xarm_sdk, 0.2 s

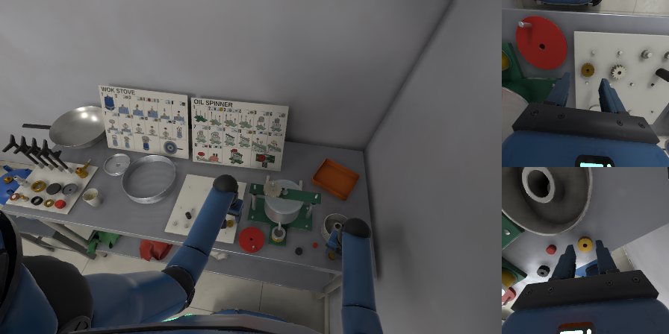R 420 -242 36, 0 0 -100, -38 -92 0, 39. L 480 159 73, 0 0 -100, 15 99 0, 54. Base. Camera 102 13 951, 58 10 -81, 17 -98 0
right.set_servo_cartesian([420.5, -242.1, 36.3, 179.8, -0.2, -22.4])
right.set_gripper_position(352)
left.set_servo_cartesian([479.7, 158.8, 73.1, 180.0, -0.1, 171.5])
left.set_gripper_position(487)
base.move(0.0, 0.0, 0.0)

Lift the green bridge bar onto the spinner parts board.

right.set_servo_cartesian([420.8, -242.2, 39.0, 179.8, -0.2, -22.4])
left.set_servo_cartesian([493.6, 144.0, 122.8, 180.0, -0.1, 157.5])
base.move(-0.1, 0.1, 0.0)
